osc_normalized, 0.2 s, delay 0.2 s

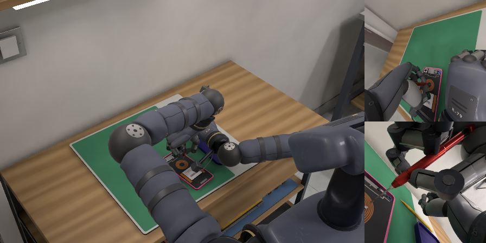R 688 14 835, 77 -5 -64, 62 31 72, 0, tips 35 65 102, 21 42 64, 5 40 64, -10 38 59, -22 38 55. L 557 87 849, -13 -14 -98, -41 -89 18, 0, tips 17 -36 107, 19 -57 108, 6 -45 63, -11 -43 56, -22 -42 51. Base. Camera -283 470 1796, 69 -31 -66, -39 -92 2

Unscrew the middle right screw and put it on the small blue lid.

[0.000, 0.000, 0.000, 0.000, 0.000, 0.000, 1.00, 0.000, 0.000, 0.000, 0.000, 0.000, 0.000, 0.000, 0.000, 0.000, 0.000, 0.000, 0.000, 0.000, 0.000, 0.000, 0.008, 0.004, -0.003, 0.003, 0.002, -0.592, 1.00, 0.003, -0.006, -0.003, 0.002, 0.008, -0.006, 0.000, 0.000, 0.000, 0.000, 0.000, 0.000, 0.000, 0.000, 0.000, 0.000, 0.000, 0.000]
